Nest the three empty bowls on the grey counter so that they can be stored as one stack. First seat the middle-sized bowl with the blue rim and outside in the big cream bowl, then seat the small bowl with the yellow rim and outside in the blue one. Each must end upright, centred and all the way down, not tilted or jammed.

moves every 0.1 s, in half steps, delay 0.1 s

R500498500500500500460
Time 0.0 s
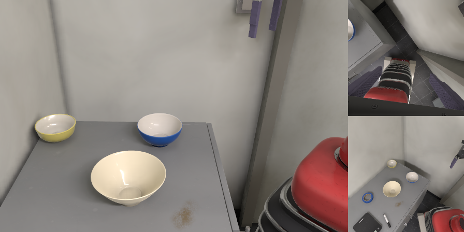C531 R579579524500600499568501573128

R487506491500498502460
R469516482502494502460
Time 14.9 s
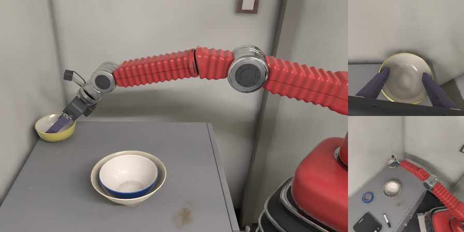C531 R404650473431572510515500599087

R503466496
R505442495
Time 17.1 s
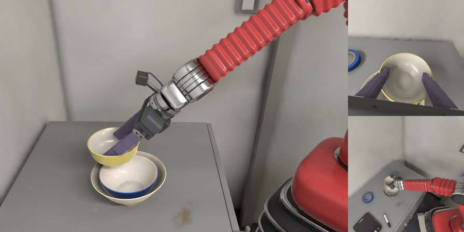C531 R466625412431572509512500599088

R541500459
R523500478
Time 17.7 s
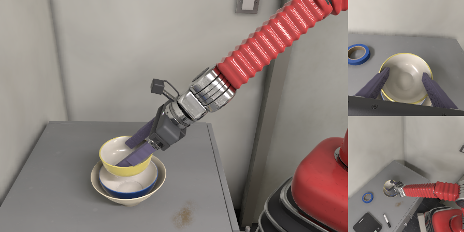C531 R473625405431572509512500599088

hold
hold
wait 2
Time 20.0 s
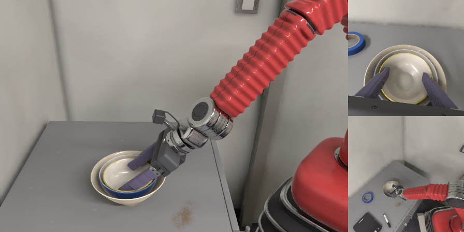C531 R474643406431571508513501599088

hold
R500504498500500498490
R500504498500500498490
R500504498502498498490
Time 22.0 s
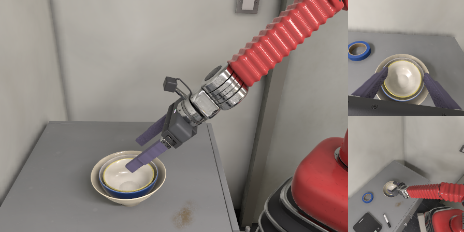C531 R479624407431572508512501599096

R545448509
R530466504
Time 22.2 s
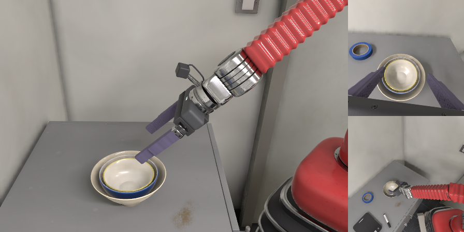C531 R486617408430571508512501599114

R514484501
hold
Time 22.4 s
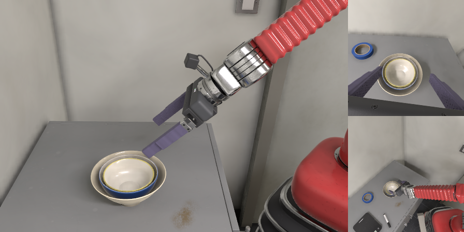C531 R491612409431572508512501599128

R500498500
hold
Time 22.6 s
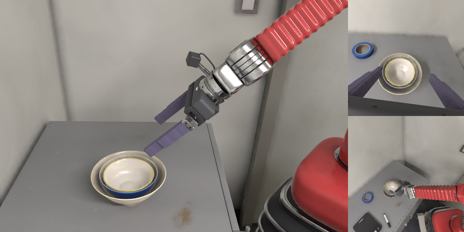C531 R491611409431572508512501599128

hold
hold
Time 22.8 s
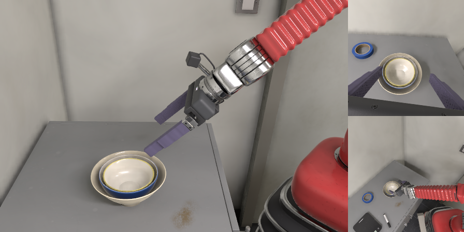C531 R491611409431572508512501599128

hold
hold
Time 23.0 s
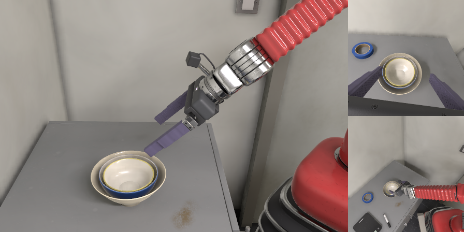C531 R491611409431572508512501599128

hold
hold
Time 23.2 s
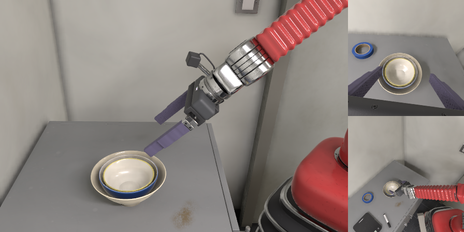C531 R491611409431572508512501599128

done
